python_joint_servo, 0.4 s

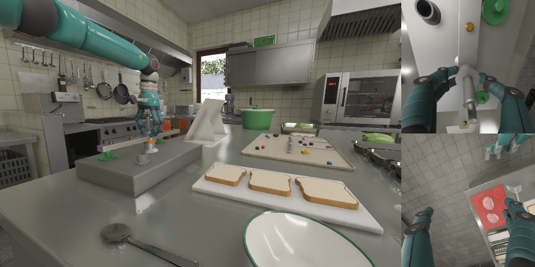R joints -3 147 14 63 -36 106 85, 385 -456 444, 0 0 -100, 0 100 0, 126, tips 0 -75 146, 12 74 147, -12 74 147. L joints 95 90 -97 61 -73 81 96, 461 627 130, -2 8 -100, -30 95 8, 33, tips 0 26 145, 12 -24 146, -12 -24 147. Torso joints 471. Base. Head 45 10. Camera 173 66 229, 70 70 -17, 71 -71 0
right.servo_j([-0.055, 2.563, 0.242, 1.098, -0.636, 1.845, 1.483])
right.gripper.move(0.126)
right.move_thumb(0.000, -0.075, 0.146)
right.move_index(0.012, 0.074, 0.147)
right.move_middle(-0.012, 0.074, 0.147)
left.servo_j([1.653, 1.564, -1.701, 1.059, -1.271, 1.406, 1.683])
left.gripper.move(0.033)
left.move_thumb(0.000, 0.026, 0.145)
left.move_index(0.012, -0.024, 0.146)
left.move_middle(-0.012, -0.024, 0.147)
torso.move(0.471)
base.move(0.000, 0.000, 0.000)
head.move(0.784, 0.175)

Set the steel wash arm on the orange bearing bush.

left.servo_j([1.654, 1.564, -1.701, 1.060, -1.272, 1.406, 1.683])
left.gripper.move(0.040)
left.move_thumb(0.000, 0.030, 0.145)
left.move_index(0.012, -0.029, 0.146)
left.move_middle(-0.012, -0.028, 0.147)
